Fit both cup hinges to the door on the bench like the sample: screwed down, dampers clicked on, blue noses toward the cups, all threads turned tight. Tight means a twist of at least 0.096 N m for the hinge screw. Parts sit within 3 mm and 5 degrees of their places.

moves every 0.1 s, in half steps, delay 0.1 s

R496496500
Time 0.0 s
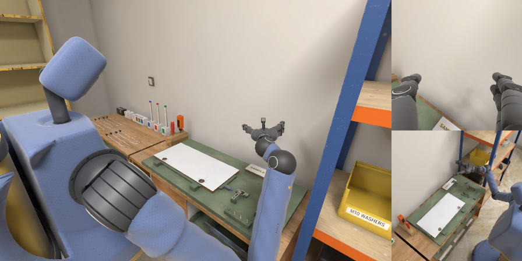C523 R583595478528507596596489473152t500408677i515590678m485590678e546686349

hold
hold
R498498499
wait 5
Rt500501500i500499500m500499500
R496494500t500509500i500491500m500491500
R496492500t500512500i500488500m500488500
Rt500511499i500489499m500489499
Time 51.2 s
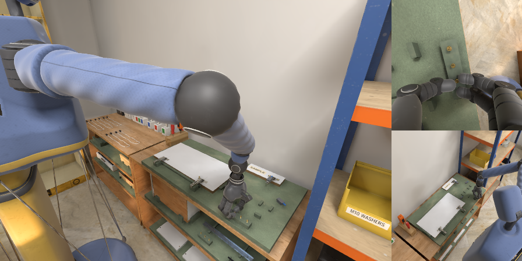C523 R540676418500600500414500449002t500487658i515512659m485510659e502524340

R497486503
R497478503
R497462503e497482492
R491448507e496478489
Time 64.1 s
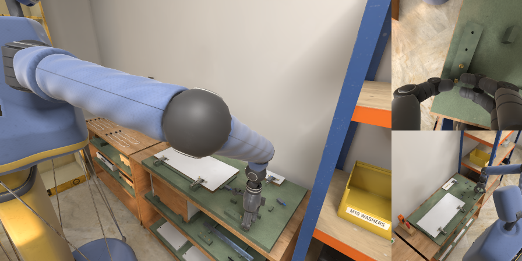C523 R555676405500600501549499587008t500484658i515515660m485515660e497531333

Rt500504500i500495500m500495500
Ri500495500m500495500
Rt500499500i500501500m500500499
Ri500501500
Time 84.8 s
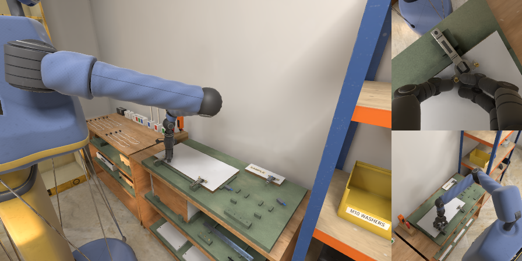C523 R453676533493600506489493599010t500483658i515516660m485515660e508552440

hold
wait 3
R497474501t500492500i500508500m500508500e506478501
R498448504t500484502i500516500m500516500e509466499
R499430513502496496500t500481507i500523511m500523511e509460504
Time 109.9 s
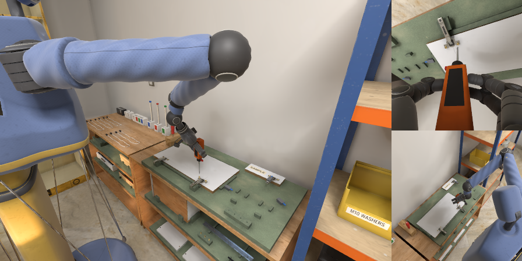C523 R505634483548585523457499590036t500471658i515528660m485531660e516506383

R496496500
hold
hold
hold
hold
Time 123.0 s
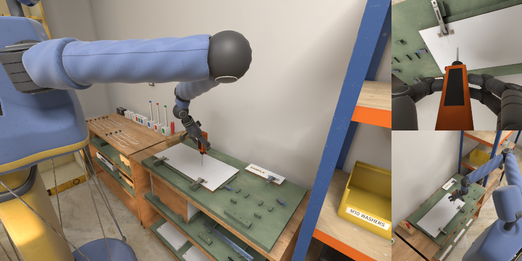C523 R509628495543586528449498586036t500471658i515528660m485531660e516506383

R469494604500498500500e505500615
R469492604e500498613
R470492605e495504609
R470494605500498500500e491506607
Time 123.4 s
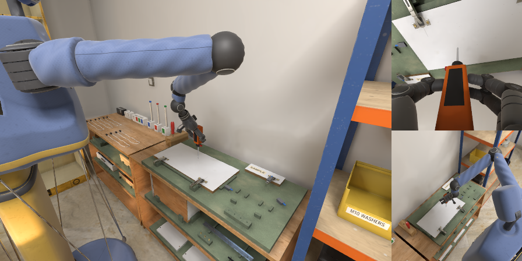C523 R503628517543586528448498586036t500471658i515528660m485531660e518505411

R469496604e486506598
R470494605e483506601
R469496602500498500500e480510594
R470494605501496498500e477512590
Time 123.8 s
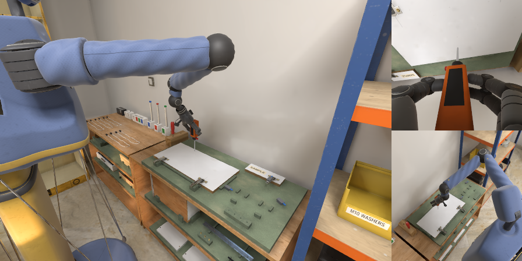C523 R498628539543586528448499585036t500471658i515528660m485531660e515506434

R469492604e473510589
R470492605e469508593
R470494605e465508587
R469494604500498500500t500524486m500479492e464514585
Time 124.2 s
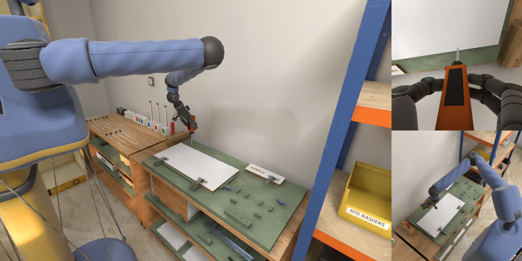C523 R492628561543586528446499584036t500471658i515528660m485531660e509507455

R470492605e461514581
R470494605502498501500e459512580
R469496604e455514579
R469494604503498499500e452514577
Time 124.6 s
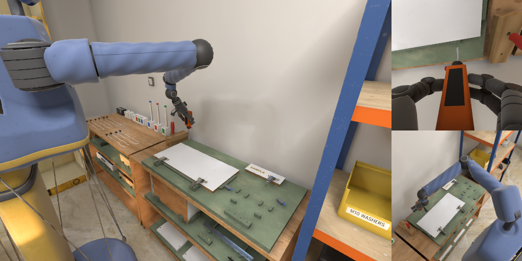C523 R487627584542586528446499584036t500471658i515528660m485531660e500509474

R469494602501498498500
R471494603
R471494598
R472498581503498499500e451516559
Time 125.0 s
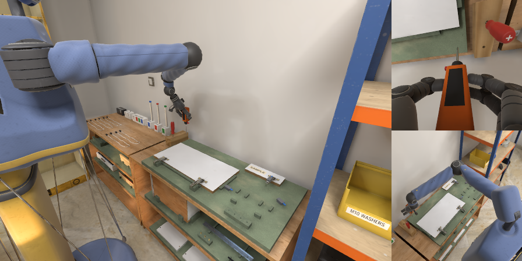C523 R481627606542586529445499584036t500471658i515529660m485531660e488512491

R469502563e457514549
R467506547e463516541
R464508539
R466512533
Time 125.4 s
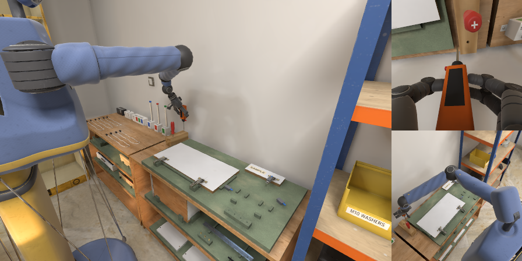C523 R475628621542586529444499583036t500471658i515529660m485531660e478514503

R468512530
R480504517
hold
hold
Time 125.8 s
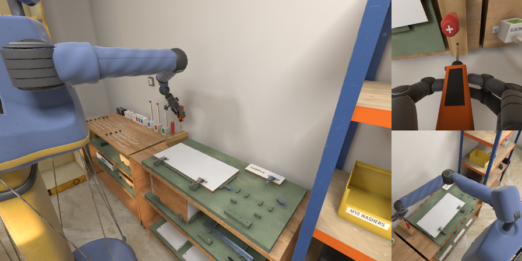C523 R469631627542586530444499583036t500471658i515529660m485531660e472518509

hold
hold
hold
R497496497
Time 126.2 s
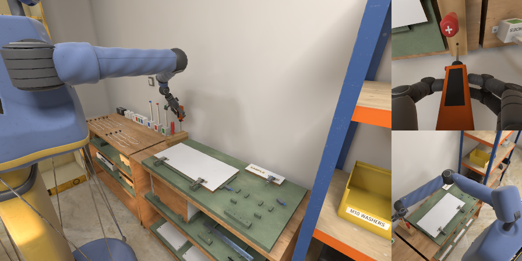C523 R469631627542586530444498583036t500471658i515529660m485531660e473518509

hold
hold
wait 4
R497504497
R498512495501500503500
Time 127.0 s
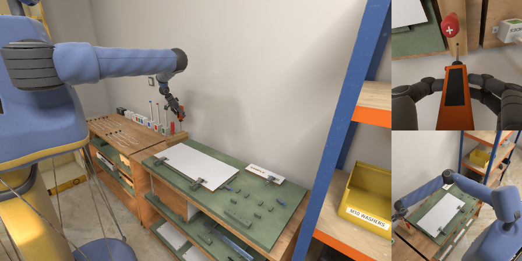C523 R469631627542586530444498583036t500471658i515529660m485531660e473518508

R498518495
R499518497500498500500
R496520498
R496522498
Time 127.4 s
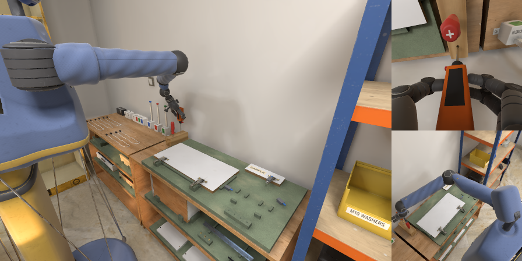C523 R469635626541586530444498583036t500471658i515529660m485531660e473520508

R496530498e491522507
R498540499e491524507
R498542499
R498540499
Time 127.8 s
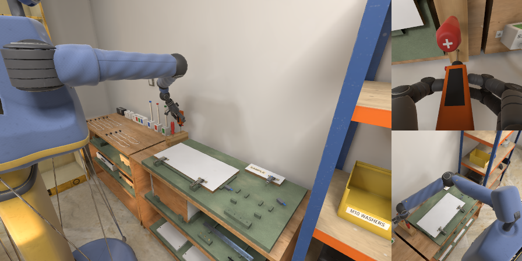C523 R469643626541586530444498583036t500471658i515529660m485531660e472524508

R499532497
R499524497
R498510499
R496502498
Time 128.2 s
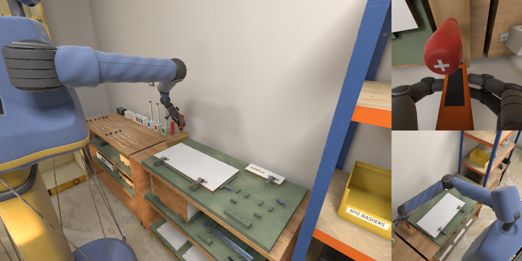C523 R469650626541586530444498583036t500471658i515529660m485531660e471530509

hold
hold
R499498497t500519490i500485494m500483494
Rt500507497i500495498m500494498
Rt500499500i500501500m500500501
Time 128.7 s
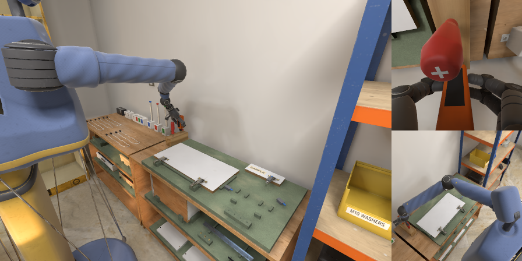C523 R469651626541586531444498583036t500471658i515529660m485531660e471530509

Rt500498500i500502500m500501500
Rt500497500i500503500m500502500
R498498499t500496500i500504500m500503501
Rt500491507i500510508m500509510
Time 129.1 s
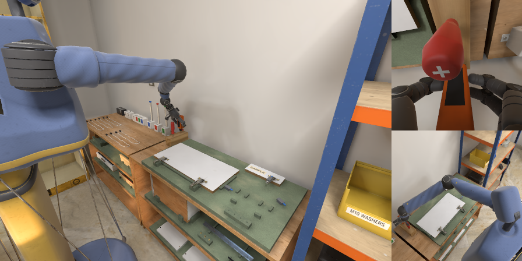C523 R469651626541586531444498583042t500468658i515531660m485534661e471530509

Rt500491509i500508508
Rt500494506m500503504
Rt500498502
hold
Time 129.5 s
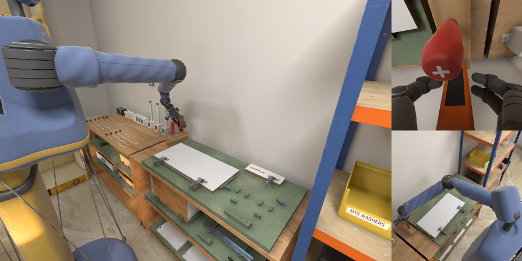C523 R469651626541586530444498583059t500459666i515540668m485541669e471530509

Ri500499500m500499499
hold
hold
hold
R488476493
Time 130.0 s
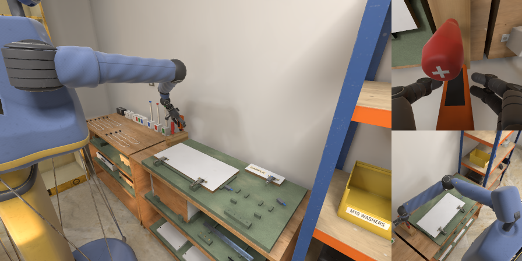C523 R469651626541586530444498583058t500459666i515540668m485539668e471530509

R477454483
R472440479e511464494
R471438477e511462494
R470438478e509466495
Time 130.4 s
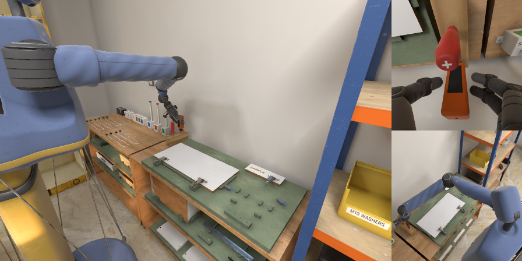C523 R465644624541586531443498582058t500459666i515540668m485539668e473525508

R470438478e506466496
R472438479500502500500e506466496
R477442473502502501500t500502498i500496494m500496494e516468487
R502456455508506506500t500512493i500488492m500488492e546482454
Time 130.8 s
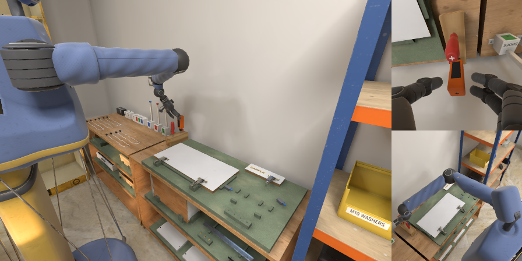C523 R460631619541586531444497583058t500459666i515540668m485539668e475517506

R529474436517510512500t500510495i500499500m500499500e576490419
R552496424523512517500t500510497i500494500m500494500e591496389
R561508419527514518500t500497499i500499498m500499498e596510373
R566514417530516517500t500501499i500496496m500499496e593528359
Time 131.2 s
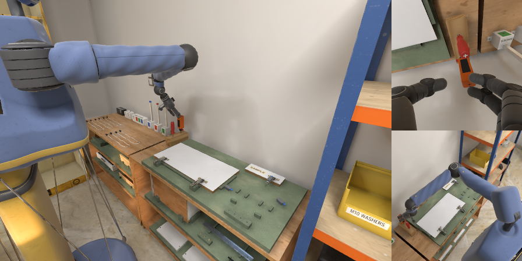C523 R464626608538584538449484585041t500470660i515534665m485534664e489513491

R562522416532518516500t500496499i500501497m500501497e584550349
R564522416531520513500t500499499i500497499m500497499e576556348
R562522416530520511500t500506498i500496498m500496499e561550352
R565520415525520508500t500515494i500489495m500490496e548540362
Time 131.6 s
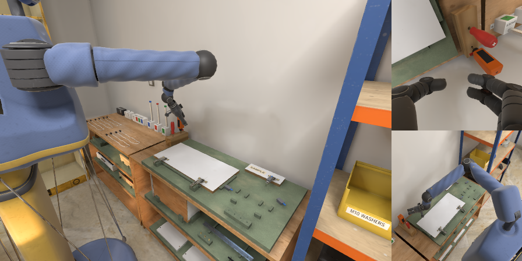C523 R478630590534579551464461584041t500468659i515530661m485531660e506520462

R567516415517520507500t500501500i500499500m500499500e534530380
R566518417510522507500t500497502m500501501e524526397
R563516418508524508500m500503502e520516406
R566516417506524507500e515516409
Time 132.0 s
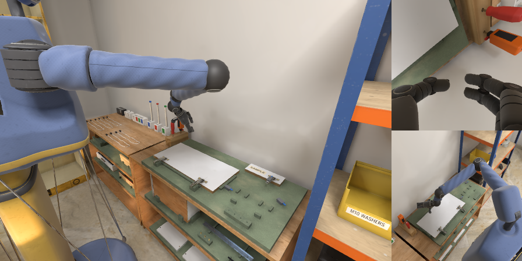C523 R492634572539573556479448583031t500473657i515526659m485527659e514527436

R566514417504524506500e511516413
R566516417504524506500e510512415
R566516417507524505500e504514415
R566516417507526505500e504514415
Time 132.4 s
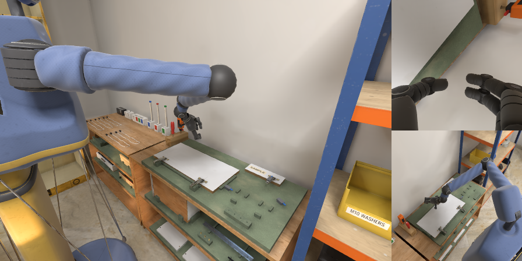C523 R507637554544573552497444583034t500471659i515527660m485528660e517529418

R564514416507526505500e499510421
R565514419505524504500e499510421
R566516417505524504500e496514418
R566516417507524505500e493510419
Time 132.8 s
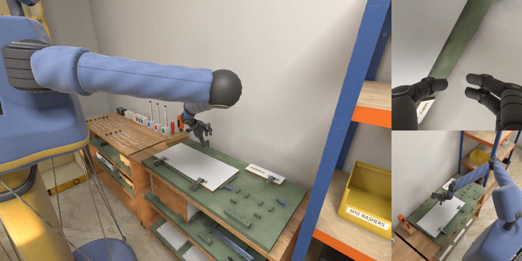C523 R521641536550573546514440579034t500471659i515527660m485528660e517531400

R566514417507526503500e491510424
R566514417507526503500e489508428
R563514418506524502500e489506434
R566514417506524502500e487508434
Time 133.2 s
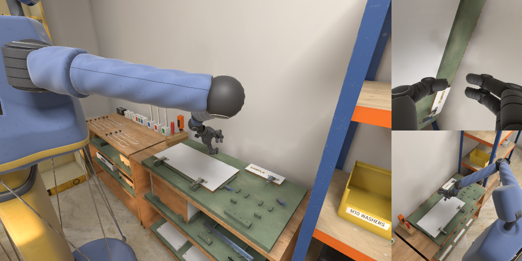C523 R536645518556573540530437571034t500471659i515527660m485528660e515533384

R566516417507524503500e485508433
R566514417507524503500e485504439
R566514417507526503500e485506444
R566514417507526503500e485506444
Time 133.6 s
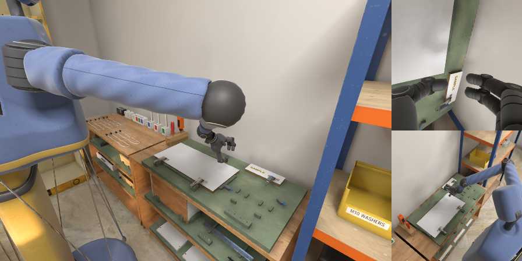C523 R550649501560572534544435562034t500471659i515527660m485528660e512534371

R565512419507524503500e485502448
R566510417506524507500e486500452
R566508417504524511500e487498460
R568508418501524522500e492492473
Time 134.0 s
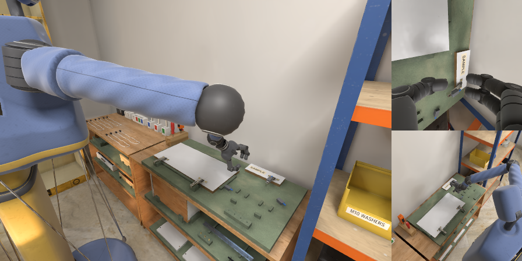C523 R565652483563573526556434549034t500471659i515527660m485528660e509534360

R570508419496522535500e499486491
R574508419489518545500e508482517
R574510419483514554500e517482542
R569508425483508554500e523488564
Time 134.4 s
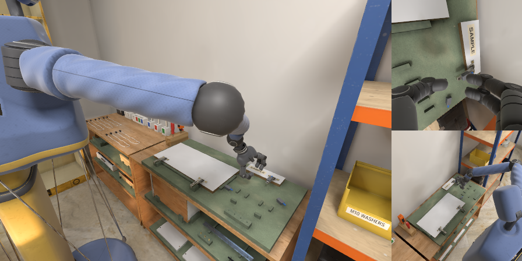C523 R580656465548586516577450540034t500471659i515527660m485528660e508531357

R563508429483504549500e526498583
R560508432486502544500e524506595
R560510432488500534500e524512602
R554516436491500527500
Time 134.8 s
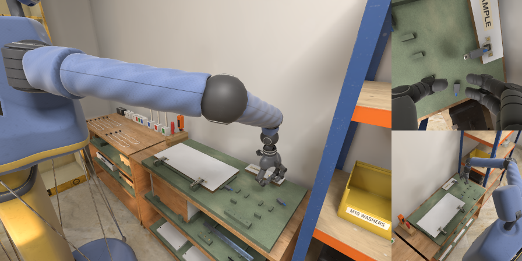C523 R593659448515599505590485540034t500471659i515527660m485528660e513529370

R538524451493500517500
R523530473494500508500
R509534489
R500532496
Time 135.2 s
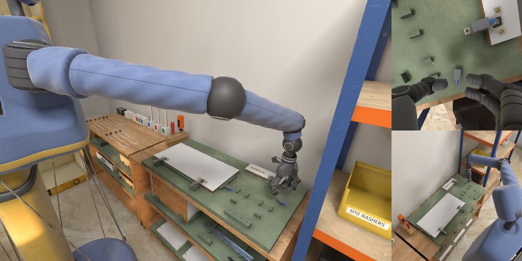C523 R602665438500600501591500540034t500471659i515527660m485528660e515534385

R496516500
R496502500
hold
R496496500500500500500
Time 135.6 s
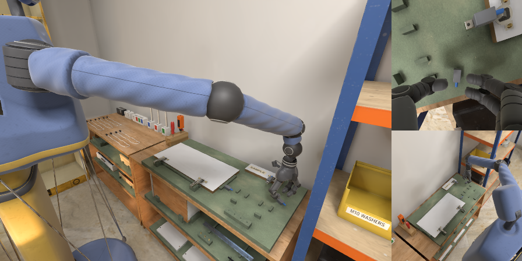C523 R603669437500600500591500541034t500471659i515527660m485528660e515537387

hold
hold
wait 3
R495496502
hold
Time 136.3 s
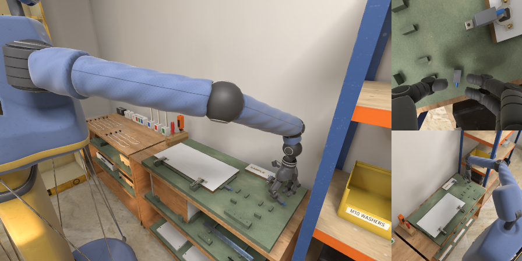C523 R602669437500600500591500541034t500471659i515527660m485528660e515537388

hold
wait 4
R498512499
R498530499t500502500
R497538501500502500500i500498500m500498500
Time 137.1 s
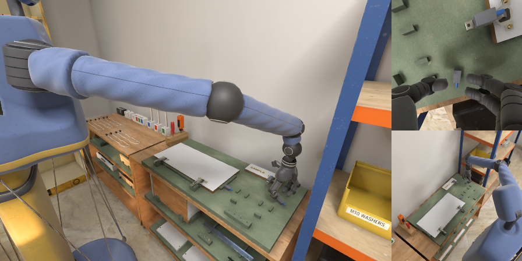C523 R603670437500600500591500541034t500471659i515527660m485528660e515537388

R498532504
R496530500
R496524498
R496512500
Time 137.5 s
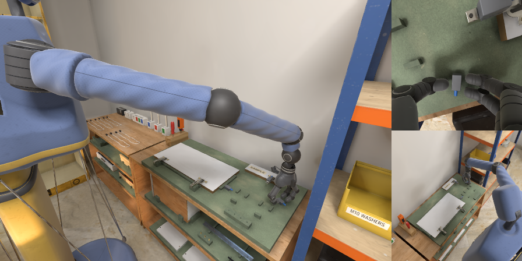C523 R603679438499600500592500540030t500473659i515526660m485526660e514543393

hold
Rt500499500
Rt500503500i500495500m500495500
hold
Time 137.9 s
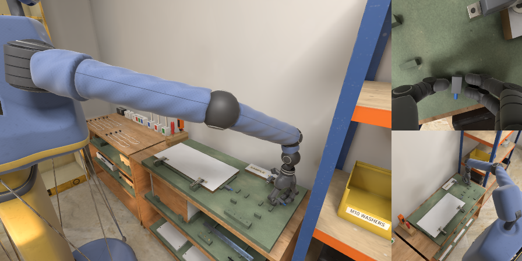C523 R603680438499600500592500540029t500474658i515525660m485526660e514545394

Rt500504500i500495500m500495500
Rt500503500i500495500m500495500
Rt500503500i500495500m500495500
Rt500503500i500495500m500495500
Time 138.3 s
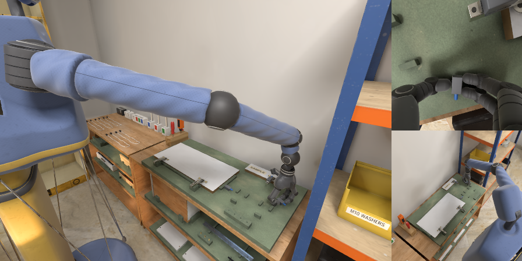C523 R603681438500600500592500540020t500478659i515520660m485520660e514545393

Rt500499500i500499500m500500499
Rt500508495i500493496m500494496
Rt500517489i500486492m500486492
Rt500524484i500481488m500481489
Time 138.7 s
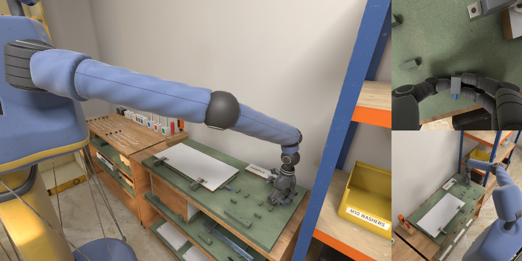C523 R603681438500600500592500540016t500479658i515517660m485518659e514545393

Rt500522486i500482489m500482490
Rt500523486i500480489m500481490
hold
hold
R496472498
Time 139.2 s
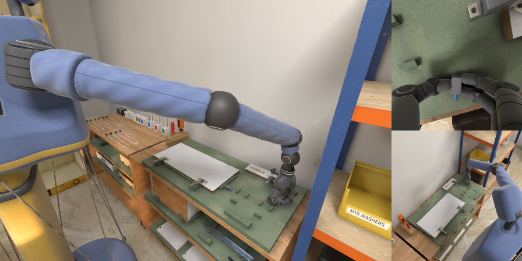C523 R603681438500600500592500540013t500481657i515516659m485517659e514545393

R496448500e503472493
R488432502500496496500
R479434504499490491500
R462440508500480485500e490476417
